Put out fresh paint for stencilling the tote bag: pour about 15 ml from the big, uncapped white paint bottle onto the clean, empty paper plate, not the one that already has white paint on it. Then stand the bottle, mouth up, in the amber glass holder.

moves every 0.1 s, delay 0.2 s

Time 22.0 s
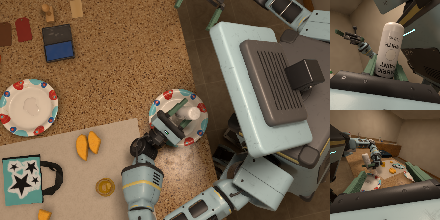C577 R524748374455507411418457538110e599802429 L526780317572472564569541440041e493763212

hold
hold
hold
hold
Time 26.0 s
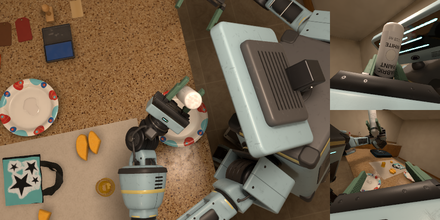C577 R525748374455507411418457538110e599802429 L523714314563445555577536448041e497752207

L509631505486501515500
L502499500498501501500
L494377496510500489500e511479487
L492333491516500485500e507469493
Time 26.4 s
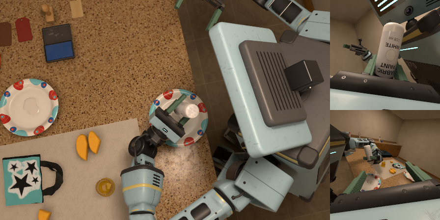C577 R524748374455507411418457538110e599802429 L525769317570465563572539442041e495760209

L493363491514500485500e502474503
L498488499502500496500e500498499
L504610506490499509500e501523497
L507664507485500515500e493530506
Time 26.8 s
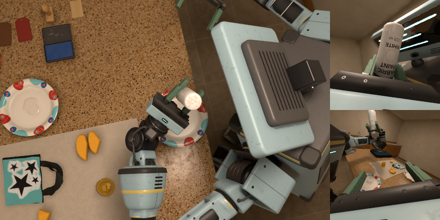C577 R525748374455507411418457538110e599802429 L523713314563445555577536448041e497751207

L510650506484501516500e488523514
L503528502495501504500e498504503
L494394497509500491500e510482487
L492336492515500485500e509470489
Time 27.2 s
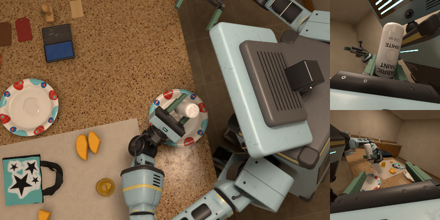C577 R524748374455507411418457538110e599802429 L525769317570465563571540442041e494761210

L493345489515500483500e503471502
L497460496505500494500e501493500
L503592505492500508500e501519496
L506658508485500514500e495530502
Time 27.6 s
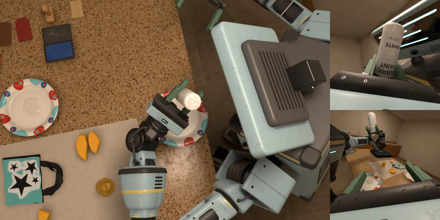C577 R525748374455507411418457538110e599802428 L523711314563444554577536448041e497751207

L510668507483501517500e486526516
L510616505487501513500
L505545502494501507500
hold
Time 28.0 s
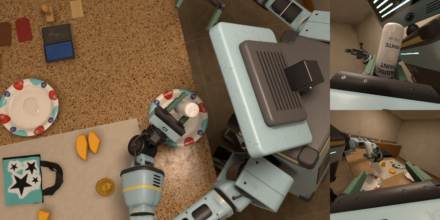C577 R524748374455507411418457538110e599802429 L525768317570465563572539442041e494761210

L500500500
hold
hold
hold
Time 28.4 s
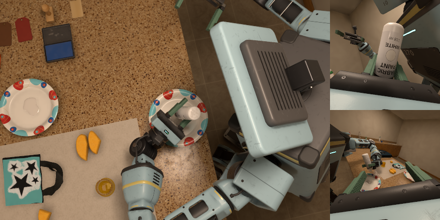C577 R524748374455507411418457538110e599802429 L526780317572473564569541440041e493763212

hold
L500499500
hold
L498466499503500496500
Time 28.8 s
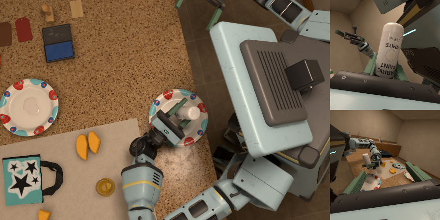C577 R524748374455507411418457538110e599802429 L526780317572473564569541440041e493763212

L493395496511499489500e513483482
L491343493517499485500e513474483
L492331490518499484500e505471495
Re502499500 L495385492513499488500e501479502
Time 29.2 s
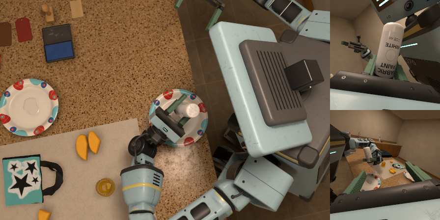C577 R524748374455507411418457538110e599802429 L524759317569463562572539443041e495759208

L501517500500499501500e501504498
L504627507490499512500e499525497
L507669507485499517500e492530508
L510632505487500515500e489519514
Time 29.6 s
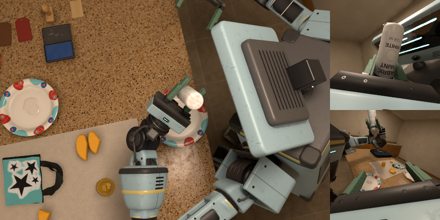C577 R524748374455507411418457538110e599802429 L524729315564450558577539449041e497756206

L503500500499501502500e501499498
L494377496511500490500e510480489
L492333491516500484500e507472493
L493364490514500484500e502475503
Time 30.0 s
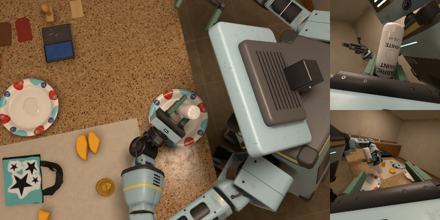C577 R524748374455507411418457538110e599802429 L524753316568460561573543447041e497757207

L499489498502500497500e501498499
L504611507490500510500e500522497
L506665508484500515500e493530506
L509651506484501516500e488523514
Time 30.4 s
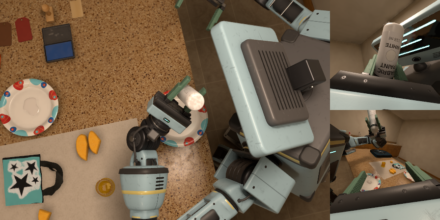C577 R524748374455507411418457538110e599802429 L524726315564448557577541451041e497756206

L504529501495501504500e498502503
L494394497508501490500e509481489
L492335493514501484500e508472491
L492345490514501482500e503472501
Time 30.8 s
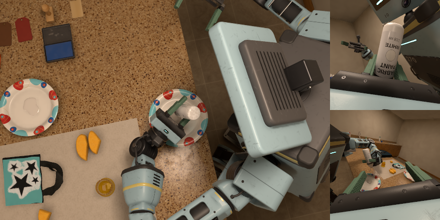C577 R524748374455507411418457538110e599802429 L524757316569462561572543446041e496757207

L497460496504501493500e500493499
L503592505491500506500e501519497
L505659508484500513500e495528503
L509664508482501516500e487527515
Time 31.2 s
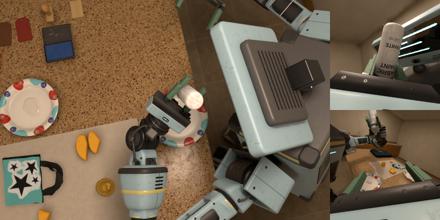C577 R525748374455507411418457538110e599802429 L523716314563446555577538449041e497751207

L505555504492502506500e494508507
L495413498505502491500e508485490
L491341493512501484500e510471488
L491336490514501481500e504468501
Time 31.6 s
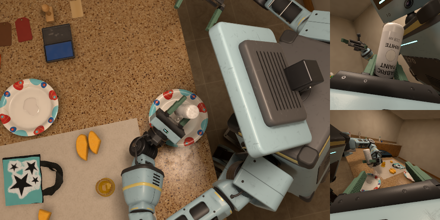C577 R524748374455507411418457538110e599802429 L525767317569464562572539442041e494761210

L494434496506502490500
L501569504493501504500
L504651508484500511500e497529500
L508671508481501515500e487525516
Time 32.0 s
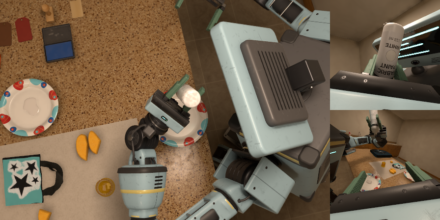C577 R525748374455507411418457538110e599802429 L522719315563446556576533444041e497754207

L507582505489503508500
L497439499503502494500
L491350495511501486500e511473486
R502500499 L491331490515501482500e506467498
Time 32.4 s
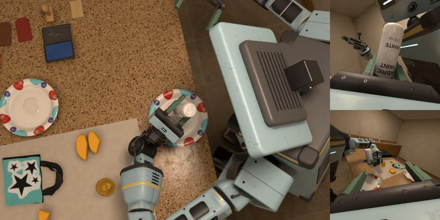C577 R524748374455507411418457538110e599802429 L524764318569463562572531438041e495759209

L494407493509501487500
L500544503495501501500
L504640509486501511500e496528500
L508671508482501515500e488526514
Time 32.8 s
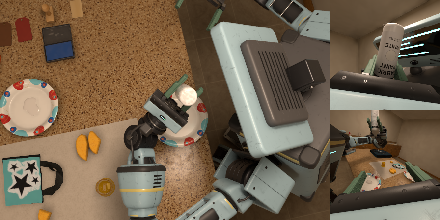C577 R525748374455507411418457538110e599802429 L522716316563445555576526440041e496753208

L508608505487502511500e490514512
L500468500500502498500e503494496
L492361495511500487500e512475485
L491331490515500483500e509469494
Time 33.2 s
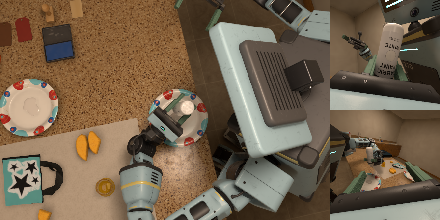C577 R524748374455507411418457538110e599802429 L523767318570465562571525434041e494759210

L493384491511501486500e502478501
L499516500499501499500e499504499
L504626508488500510500e497524501
L507669509483500515500e490530510
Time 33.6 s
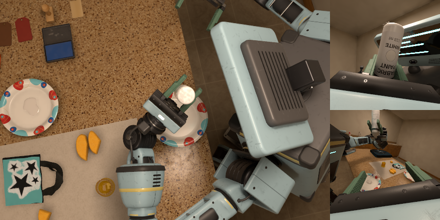C577 R525748374455507411418457538110e599802429 L521712315563445555575522437041e496750208

L510653507483501516500e485525520
L508588504489502510500
L504527501
hold
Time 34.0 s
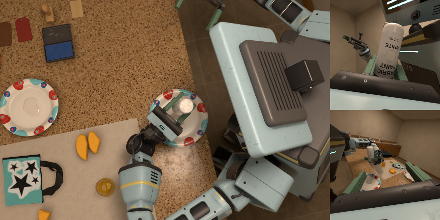C577 R524748374455507411418457538110e599802429 L524778319571470564570523432041e492762214

hold
hold
hold
hold
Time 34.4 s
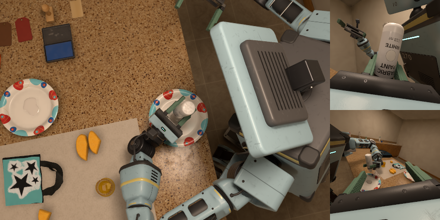C577 R524748374455507411418457538110e599802429 L525780319572473564569523431041e492762214

hold
hold
L495425498509498494500
L490350493518498487500e516477478
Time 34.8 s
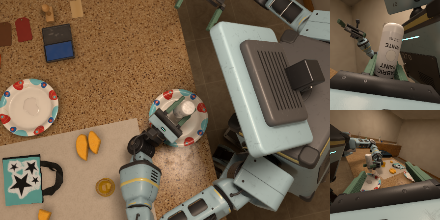C577 R524748374455507411418457538110e599802429 L525780319572473564569523431041e492762214

L493327488520498485500e511470487
L494346488519498485500e504472501
L499461495507498497500e502492499
L505593504494497511500e502518496
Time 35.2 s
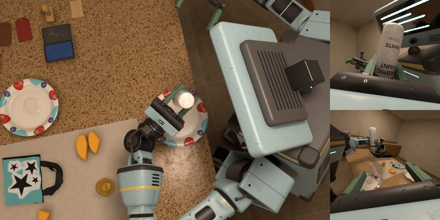C577 R525747374455507411418457538110e599802429 L522720316564447556575526439041e496750208

L508659507488498517500e495530502
L511664506486499520500e488529514
L506556502495500509500e495507507
L497414497507501493500e508485490
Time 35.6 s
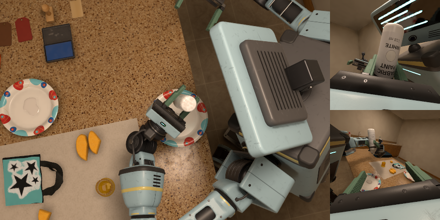C577 R524748374455507411418457538110e599802429 L524759317568461562573532440041e494761210

L492341493514500485500e510473488
L491335490516500482500e504470499
L495434495507501491500e500488501
L503570504493501505500e501514497
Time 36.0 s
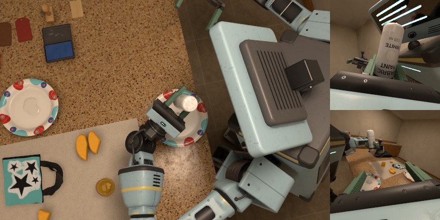C577 R525747374455507411418457538110e599802429 L523733316566453558575533442041e497754207

L505651508485500512500e496529502
L509671508482501516500e487529515
L507583504490502509500e492512509
L497438498503502494500e506489493
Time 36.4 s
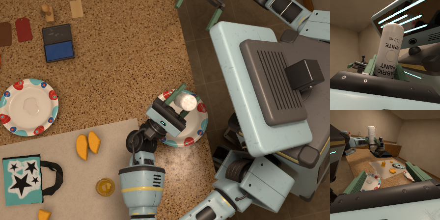C577 R524748374455507411418457538110e599802429 L523755317568459561573531440041e494760210

L491349495511501485500e511473486
L491330490515501481500e506468499
L494407493508501487500
L500544503495501501500
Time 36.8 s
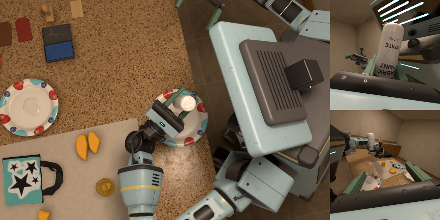C577 R524748374455507411418457538110e599802429 L522737317567454559574529439041e496755208

L503640509486501511500e495526502
L508671509481502515500e488528514
L508608505486502510500e490515513
L499468499500502497500e503492497
